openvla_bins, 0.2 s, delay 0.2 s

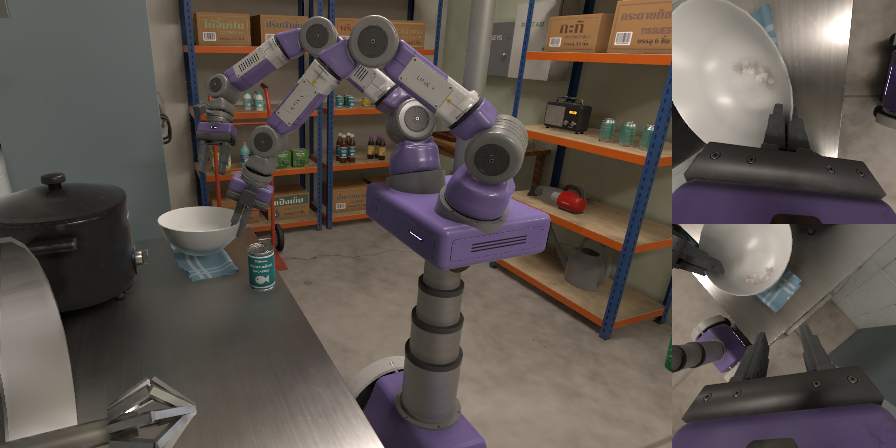R -333 -148 1228, -10 98 -15, -98 -8 16, 46. L -233 11 1072, -39 87 31, 92 34 20, 7. Camera 480, 2 -93 -36

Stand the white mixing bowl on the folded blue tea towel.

128 128 128 128 128 128 124 128 135 131 128 128 128 0
